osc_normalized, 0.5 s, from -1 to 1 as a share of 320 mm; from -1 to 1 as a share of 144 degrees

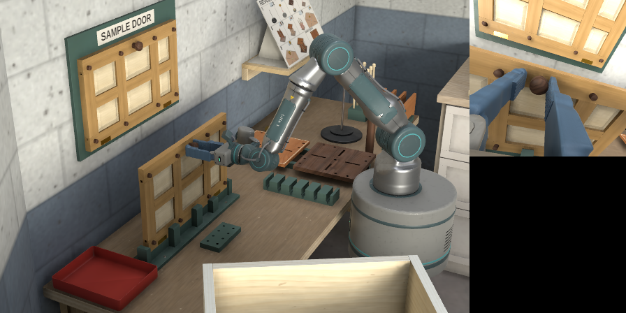R 613 320 312, 100 -5 -3, -5 -100 -1, 38. Base. Camera -473 2214 1310, 40 -81 -43, -90 -45 0

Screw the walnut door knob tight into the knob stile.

[0.000, 0.028, 0.041, -0.440, 0.015, 0.003, 0.15, 0.000, 0.000, 0.000]
